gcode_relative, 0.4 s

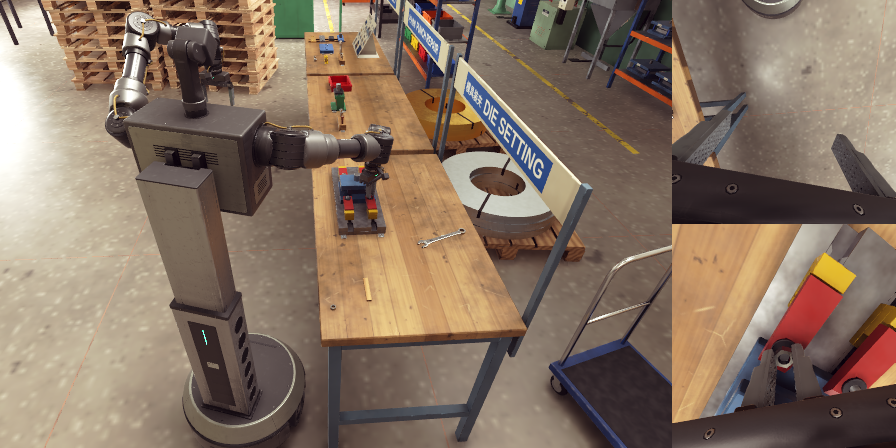R 578 -440 103, 0 0 -100, -88 47 0, 18. L 590 229 447, 0 0 -100, 0 100 0, 110. Base. Camera -960 -649 1163, 76 18 -62, 24 -97 1

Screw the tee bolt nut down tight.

T1 G91 G1 X0.1 Y-0.1 Z-0.3 A-0.2 B-0.4 C-49.9 S10.3
